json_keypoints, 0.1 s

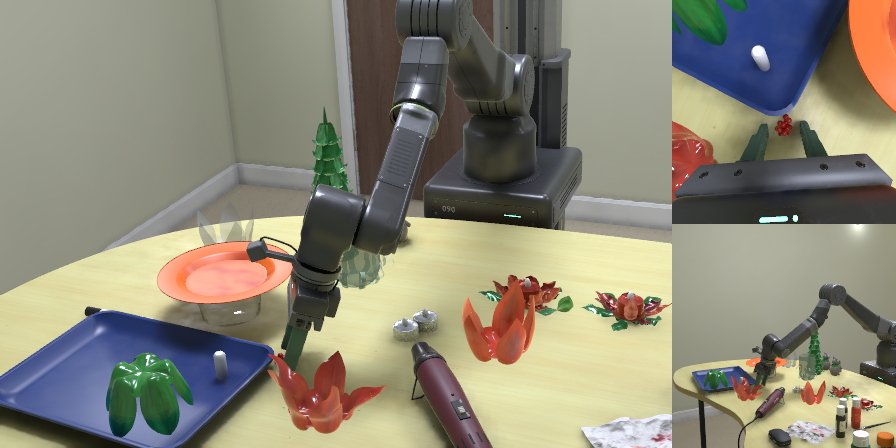R 770 -108 21, 17 -31 -94, -87 -49 0, 44. Camera 1771 504 732, -81 -42 -40, -43 90 -8
{"arm": {"points": [749.4, -71.2, 133.6, 797.7, -92.3, 21.1, 741.6, -123.6, 21.2]}}

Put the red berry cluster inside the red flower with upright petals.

{"arm": {"points": [750.5, -73.4, 127.7, 799.0, -94.5, 15.3, 742.9, -125.8, 15.3]}}
